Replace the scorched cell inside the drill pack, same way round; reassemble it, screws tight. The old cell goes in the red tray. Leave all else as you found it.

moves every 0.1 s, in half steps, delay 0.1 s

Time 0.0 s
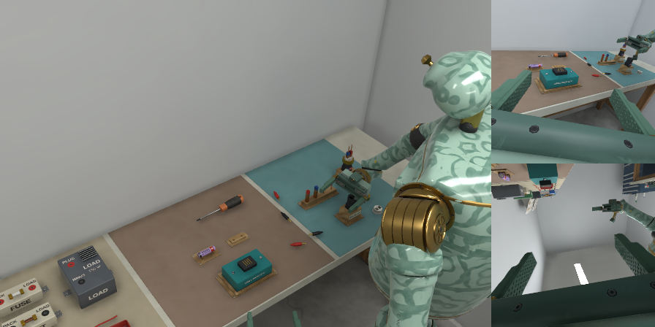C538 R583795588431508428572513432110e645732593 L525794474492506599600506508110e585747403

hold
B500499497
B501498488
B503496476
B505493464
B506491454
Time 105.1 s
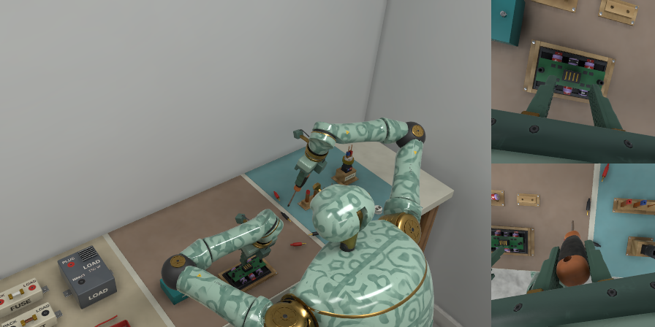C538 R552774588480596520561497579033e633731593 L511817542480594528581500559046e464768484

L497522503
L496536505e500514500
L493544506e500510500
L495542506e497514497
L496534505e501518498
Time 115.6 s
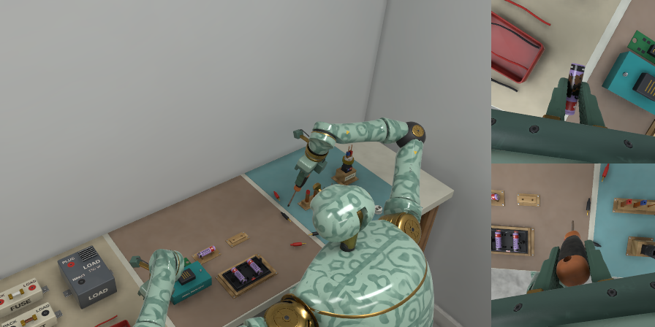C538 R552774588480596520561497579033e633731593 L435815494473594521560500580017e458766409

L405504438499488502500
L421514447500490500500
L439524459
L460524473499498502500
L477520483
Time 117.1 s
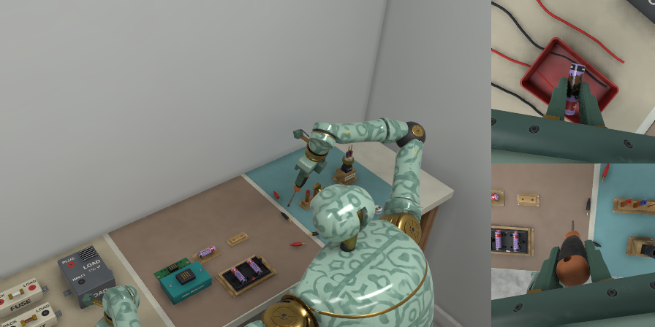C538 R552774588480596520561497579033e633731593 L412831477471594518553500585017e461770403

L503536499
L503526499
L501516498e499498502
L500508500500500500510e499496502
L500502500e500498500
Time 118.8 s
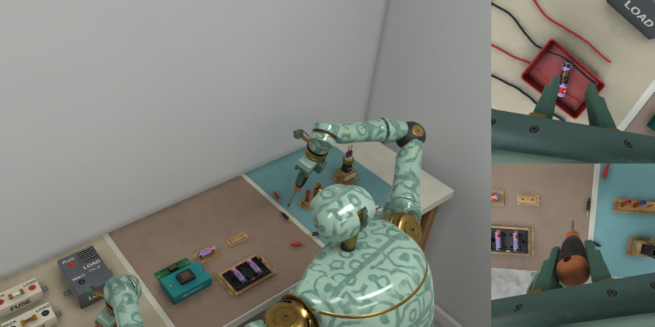C538 R552774588480596520561497579033e633731593 L416818482471594518547498588036e459767407

L567496589509464491500
L568496592509464491500
L569498590509464491500
L569498590509464491500
L570498593509464491500
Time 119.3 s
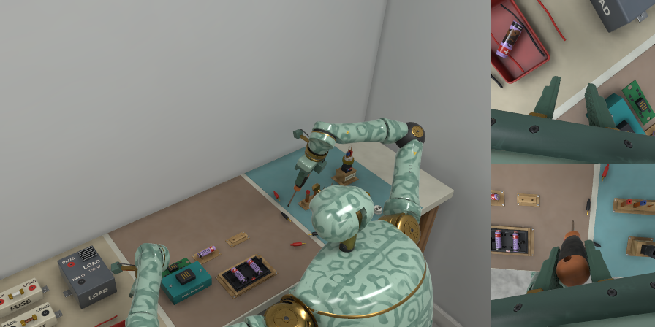C538 R552774588480596520561497579033e633732593 L434816507473595515515488598036e452765428

L568498592509464491500
L569498590510464492500
L569496590510464492500
L571496591509464491500
L570498593508464493500
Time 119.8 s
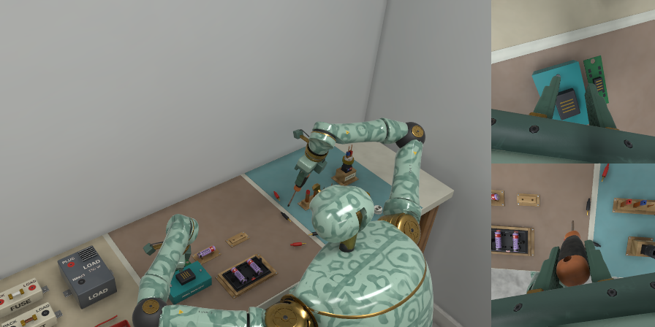C538 R552774588480596520561496579033e633732593 L453816532476596514479481596036e452766457

L568498592508464493500
L567498589510464492500
L565500584510466492500
L560506577508472493500
L545520560506482496500
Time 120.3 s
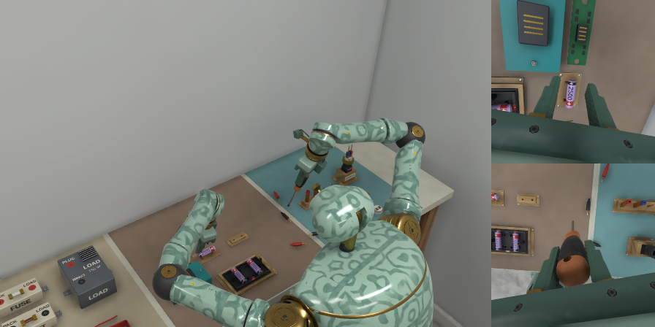C538 R552774588480596520561497579033e633732593 L471816557478597513447477582036e463769483

L528532539503492499500
L516530523
L510520511
L505510504
hold
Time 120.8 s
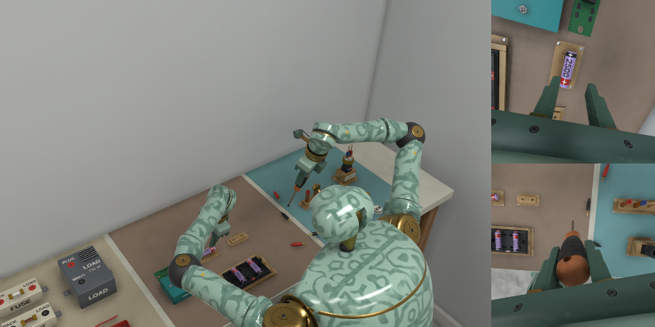C538 R552774588480596520561497579033e633732593 L477823566479597513442476578036e467773490

hold
hold
hold
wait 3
L497510497
L495524496
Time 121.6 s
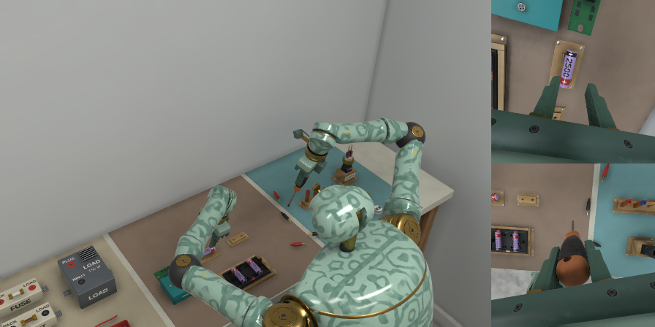C538 R552774588480596520561497579033e633732593 L477824566479597514442476578036e467774489

L493538497502500501500
L490548498e498520490
L493546497e501510494
L496536498500502500500e501510498
L500524500
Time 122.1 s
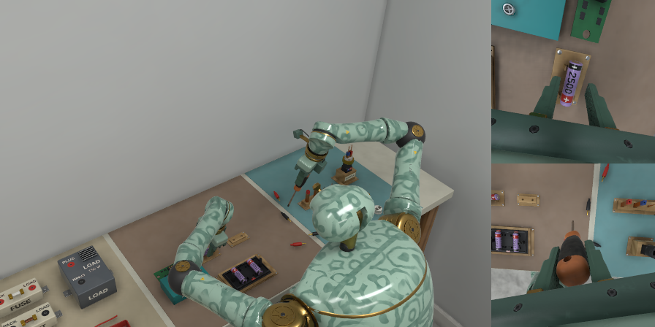C538 R552774588480596520561497579033e633731593 L475836565478597514443476578036e467778488

L500514500
L500504500
L500504500500500500464
R500500500
hold
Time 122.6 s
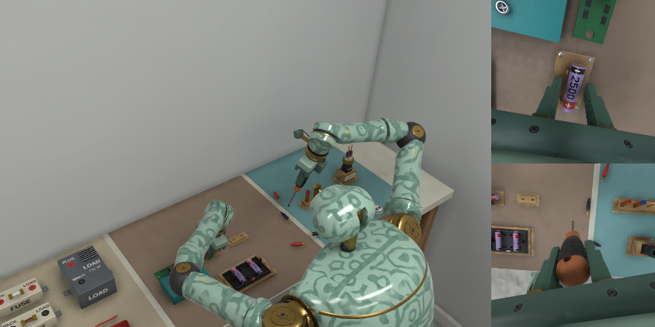C538 R552774588480596520561497579033e633732593 L475837565479597514443476578017e467779488

hold
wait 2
L500492500
L500482500
L501462498
L503444499
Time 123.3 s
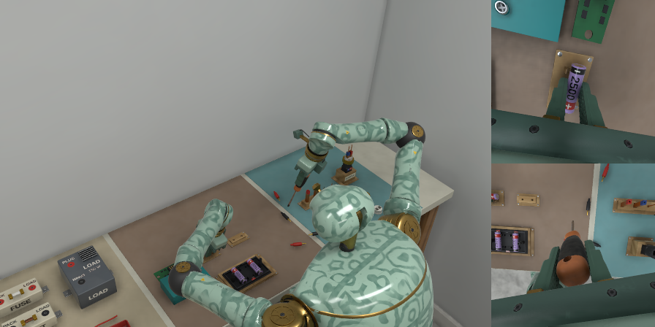C538 R552774588480596520561497579033e633732593 L475835566479597514443476578017e466777488

L509442495500508500500
L516450490497518501500
L523470482495532502500
L533488480491544500500
L538498478491548500500
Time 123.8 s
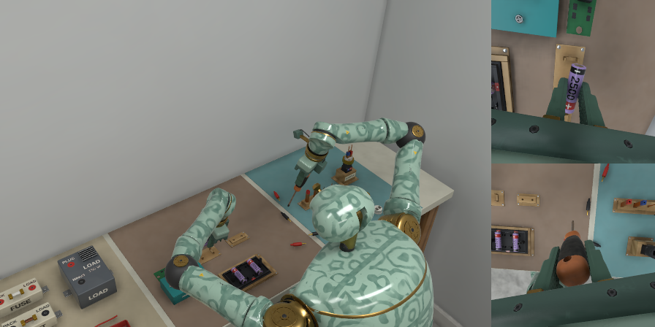C538 R552774588480596520561497579033e633732593 L479823563480597516459478588017e465770486

L539498476491550500500
L537498475491550500500
L537500475492548503500
L540500474492548503500
L539498476491550500500
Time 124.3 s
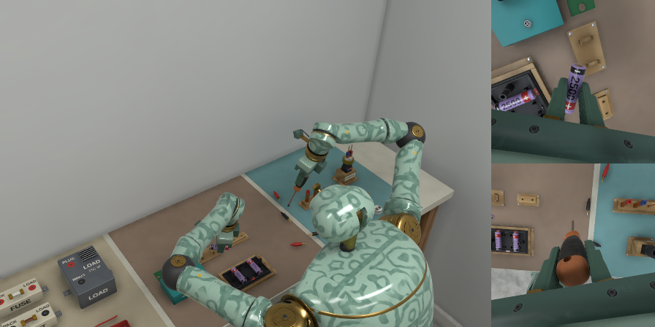C538 R552774588480596520561497579033e633732593 L489823556486598515504485599017e463767484

L537498475491550500500
L537500475491550500500
L538500473491548500500
L538498473491548500500
L537498475492550503500
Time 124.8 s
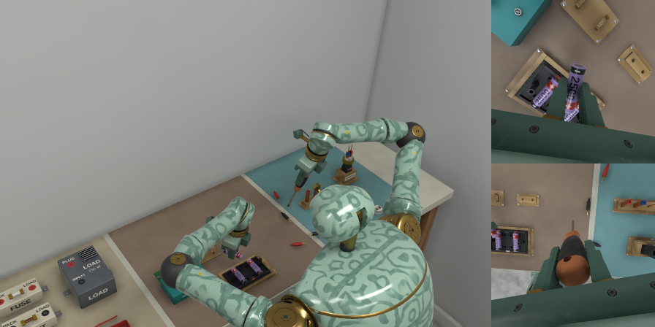C538 R552774588480596520561497579033e633732593 L500823550492599512550494587017e463764484

L537500475492548503500
L535506476491544500500
L528514482493536501500
L517528488496522500500
L507534494
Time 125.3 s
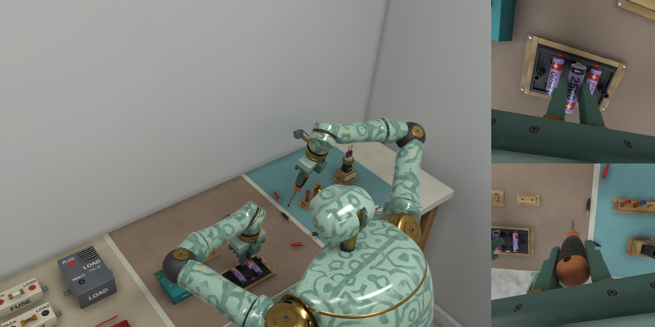C538 R552774588480596520561497579033e633732593 L509826544494600507580500560017e465764486

L503526497500502500500
L501514498
hold
L500500500
hold
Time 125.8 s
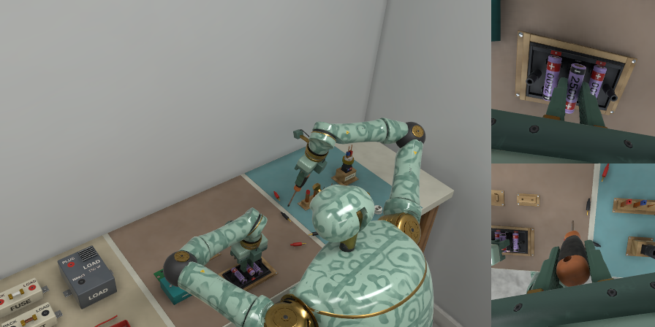C538 R552774588480596520561497579033e633732593 L509831544495600507581500559017e465766486

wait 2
L501502498
L501504498
L500506500
L500506500
L501506498
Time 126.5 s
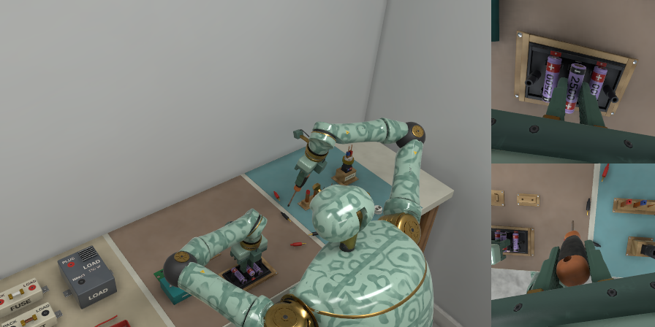C538 R552774588480596520561497579033e633732593 L509832544495600507581500559017e465767486

L501504498
L500506500
L500508500
L501508498
L501506498
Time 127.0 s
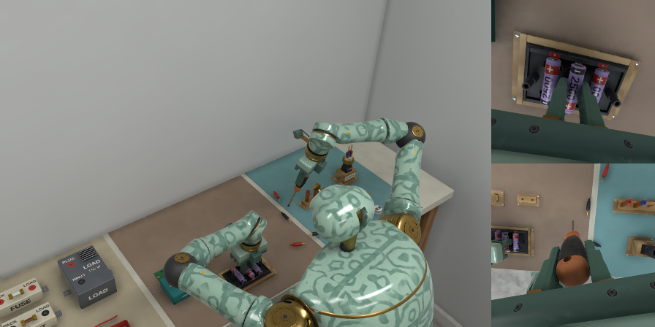C538 R552774588480596520561497579033e633732593 L509835544495600507581500559017e465769486

L500508500
L500508500
hold
hold
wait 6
L501498498500500500510
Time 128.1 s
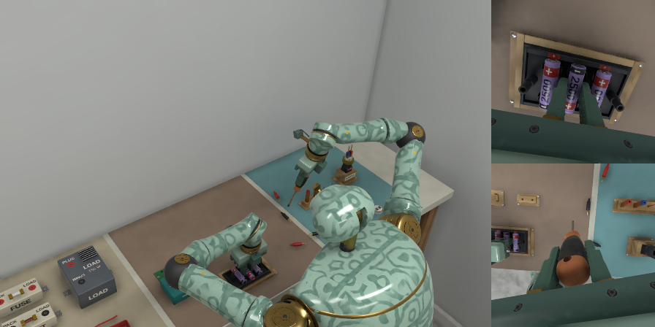C538 R552774588480596520561497579033e633732593 L509836544495600507581500559017e465770486

L501498498500500500506
hold
hold
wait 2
L500486500
L500472500
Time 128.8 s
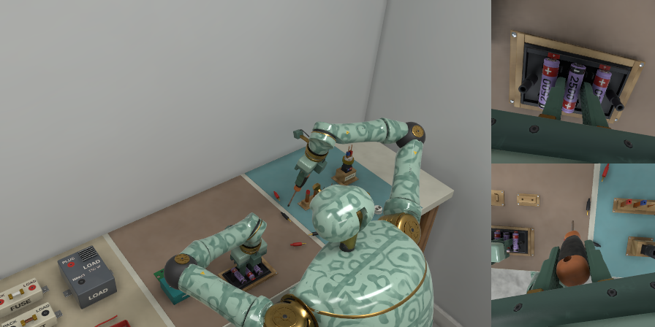C538 R552774588480596520561497579033e633732593 L509836544495600507581500559023e465769486

L501454498
L494442499500500500523
L471446502504500502500
L444460503506500505500
L417474504510500507500
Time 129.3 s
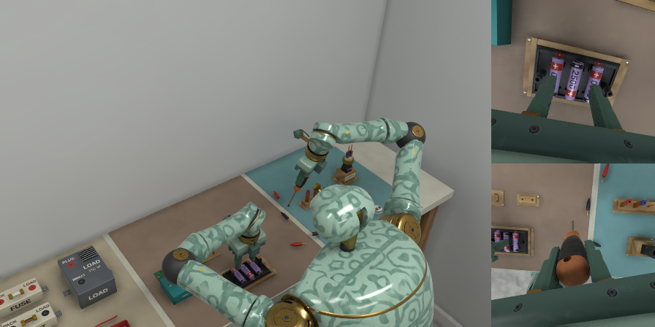C538 R552774588480596520561497579033e633732593 L504823544494599509581500559046e462761482

L397484504512500508500
L388488505511500509500
L387488506511500509500
L389488507513500510500
L392488506513500510500
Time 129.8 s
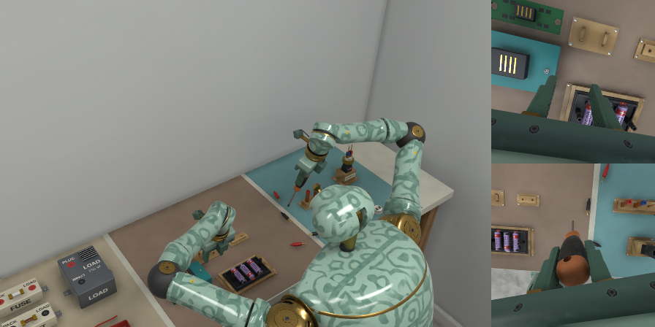C538 R552774588480596520561497579033e633732593 L476819546486597519581500558046e455760467

L397492504511500509500
L409500503510500507500
L436516502506500505500
L462530502
L481530503
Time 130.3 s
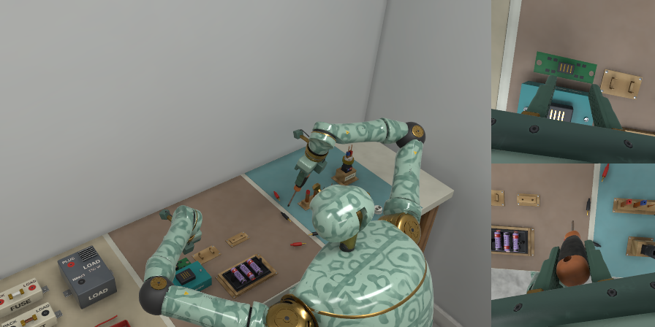C538 R552774588480596520561497579033e633732593 L452821547481594527581500558046e453763460

L491522500502498501500
L496512498
L501502498
hold
hold
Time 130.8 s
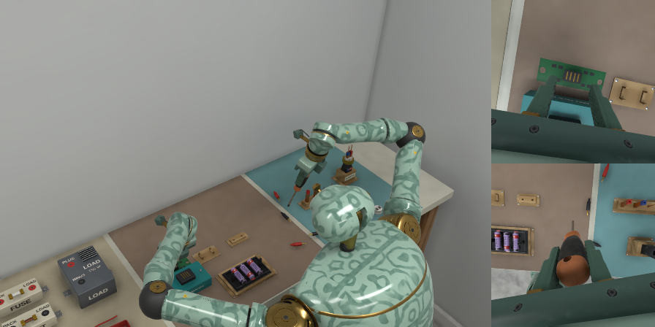C538 R552774588480596520561497579033e633732593 L450825547480594528581500559046e453765460

hold
hold
L499510502
L498524504
L498538505
L495544506
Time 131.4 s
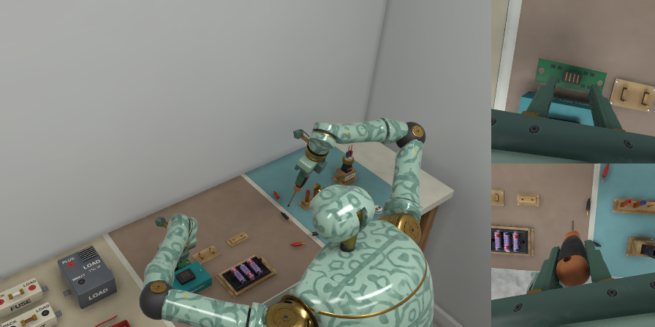C538 R552774588480596520561497579033e633732593 L450829548480594528581500559046e453768461

L495542506
L496534505
L499522502
L501512498500502500500
L501504498
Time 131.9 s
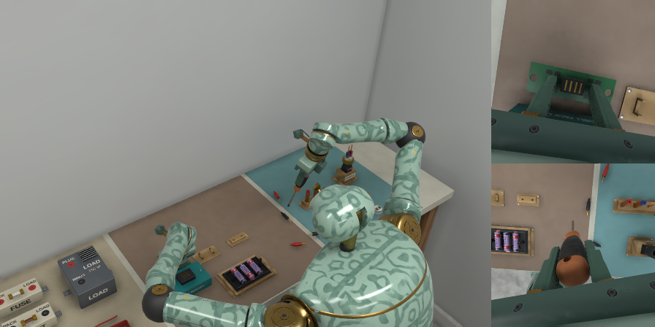C538 R552774588480596520561497579033e633732593 L449838549480594528581500559046e454773463

hold
hold
L500500500500500500460
L500500500500500500460
L501498498500500500462
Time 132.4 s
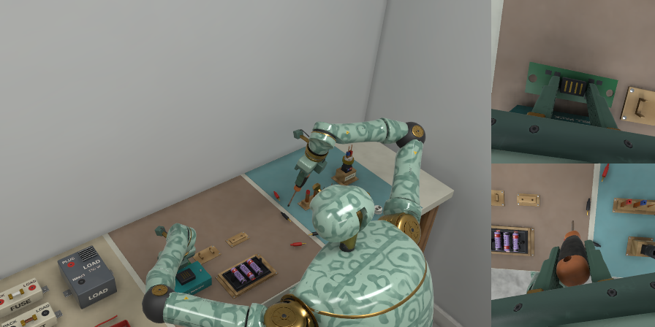C538 R552774588480596520561497579033e633732593 L449839549480594528581500558031e454773463

hold
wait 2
L500490500
L500478500
L503458499
L504440500
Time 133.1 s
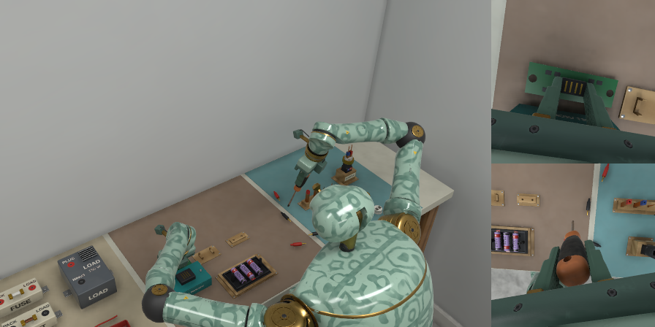C538 R552774588480596520561497579033e633732593 L449835549481594528581500558031e454770462

L512432499
L528438495
L562460493
L594482492
L612494491
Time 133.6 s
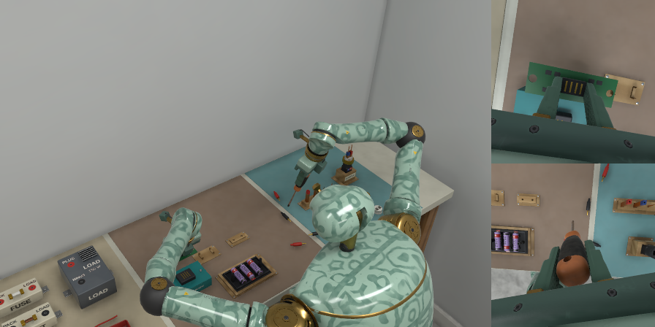C538 R552774588480596520561497579033e633732593 L459821548480594528581500558031e454763463

L617498489
L618500487
L618500487
L618498487e526484555
L615500488e531488562
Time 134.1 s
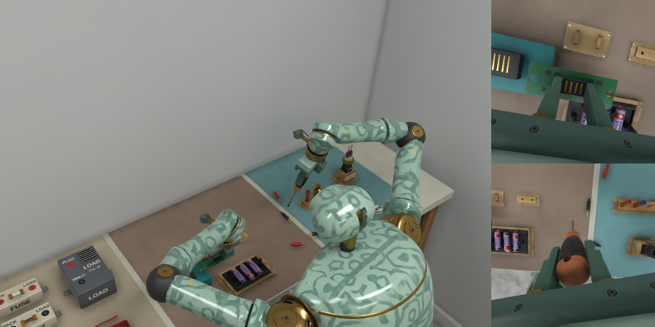C538 R552774588480596520561497579033e633732593 L491821545480594528581500558031e459760474

L596508491
L569518494
L537518495
L512514497
hold
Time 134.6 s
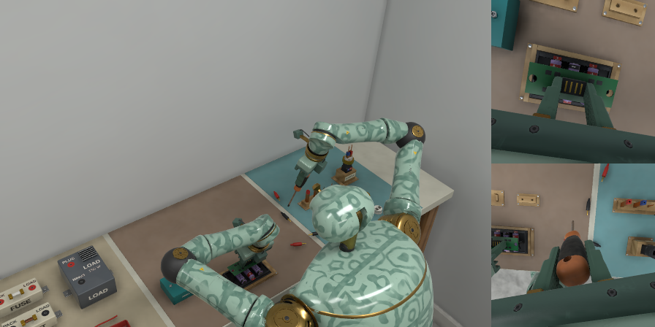C538 R552774588480596520561497579033e633732593 L510824543480594527581500558031e464762484

L500502500
hold
hold
hold
L500502500
L500504500
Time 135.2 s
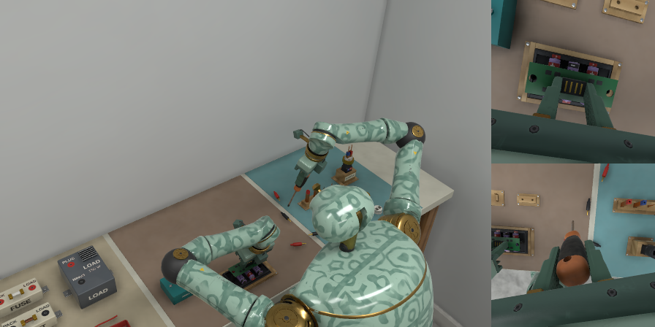C538 R552774588480596520561497579033e633732593 L510825543480594528581500558031e464762484

L500506500
L498508499
L498506499
L501506498
L501508498
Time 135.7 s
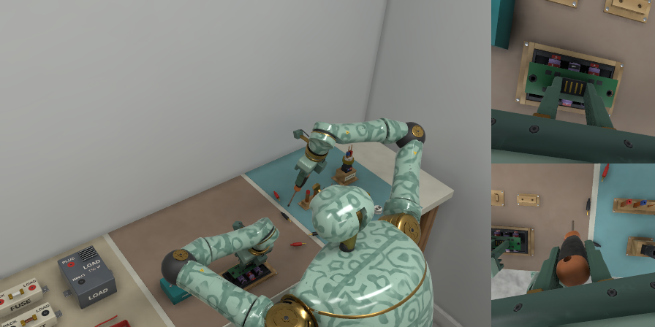C538 R552774588480596520561497579033e633732593 L509827544480594528581500558031e464763485

L501508498
L500508500
L500508500
L500510500
L503508499
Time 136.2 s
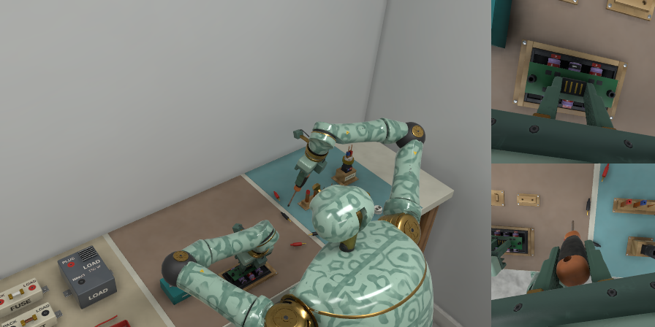C538 R552774588480596520561497579033e633732593 L509830544480594528581500558031e464765485

L503504499
hold
hold
L501500498500500500513
hold
hold
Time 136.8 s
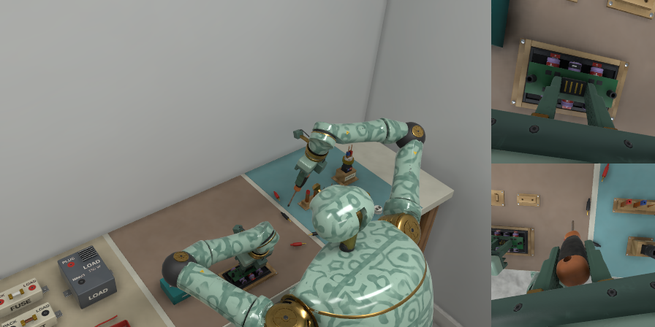C538 R552774588480596520561497579033e633732593 L509831544480594528581500558044e464766485

hold
hold
hold
L500486500
L498470499500500500524
L489456495
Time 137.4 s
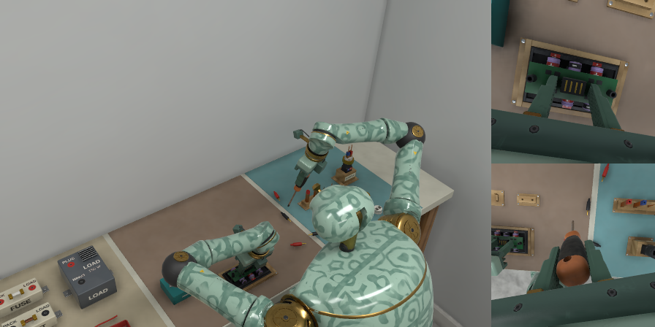C538 R552774588480596520561497579033e633732593 L509829544480594528581500558044e464764485

L475448491498500499500
L447458485495500498500
L420470477494500495500
L403478472494498495500
L398480469492498494500
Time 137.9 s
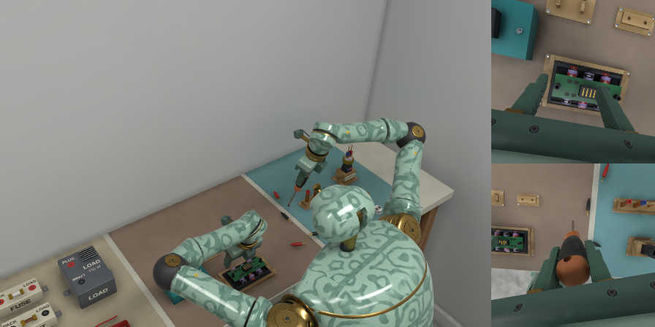C538 R552774588480596520561497579033e633732593 L495818539483596524581500558068e457758469

L399480470492500494500
L399480472492500494500
L407488473493500497500
L418496476495500498500
L446504484
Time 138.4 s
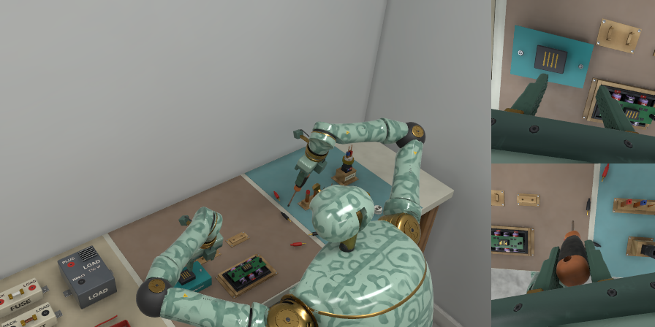C538 R552774588480596520561497579033e633732593 L468814532488598517581500558068e452758452

L471510491498498499500
hold
L499502497499500502500
L501498498
hold
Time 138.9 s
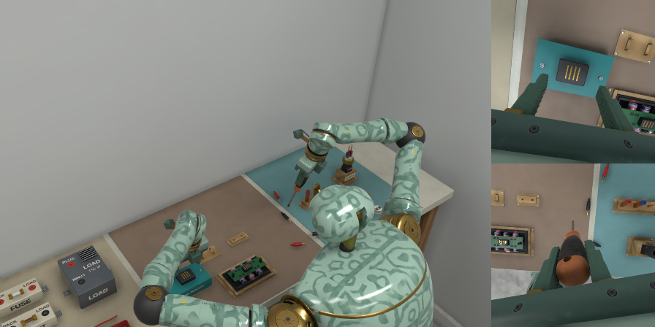C538 R552774588480596520561497579033e633732593 L463816530489598516581500559068e452758451

hold
hold
L502500501
hold
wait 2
L500510500
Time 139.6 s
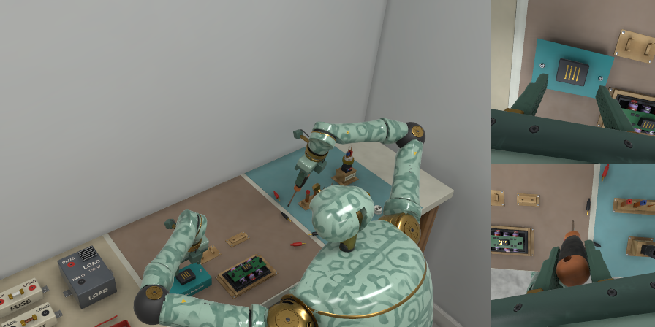C538 R552774588480596520561497579033e633732593 L463816530489598516581500559068e452758451

L499522502
L497536503
L496544505
L497542503
L499536502
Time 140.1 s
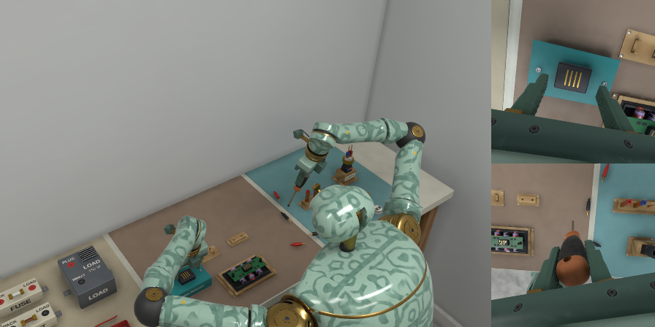C538 R552774588480596520561497579033e633732593 L462824531489598515581500559068e452763452

L500524500
L500512500
L500504500
hold
hold
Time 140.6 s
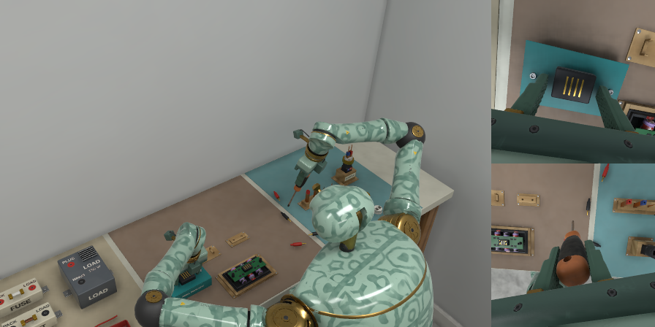C538 R552774588480596520561497579033e633732593 L461829532489598516581500559068e452765453

L501498498500500500460
L501498498500500500460
L501498498500500500460
L500498500500500500490
L500498500500500500490
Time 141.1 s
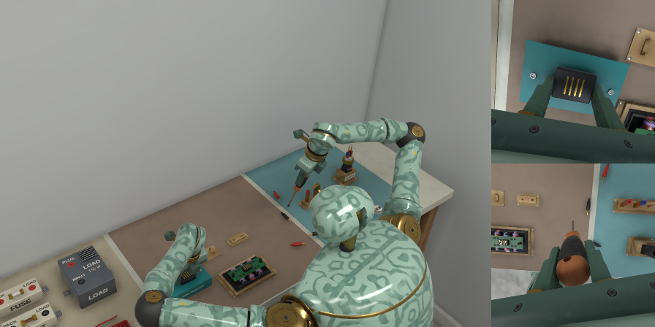C538 R552774588480596520561497579033e633732593 L461829531489598516581500559051e452765453

L502498501500500500490
hold
L501498498
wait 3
L500492500
L500480500
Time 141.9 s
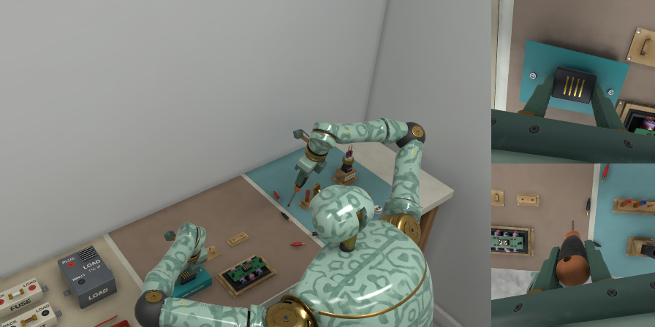C538 R552774588480596520561497579033e633732593 L461829531489598515581500559051e452765453

L503460499
L504442500
L523442504
L544452509
L574470516
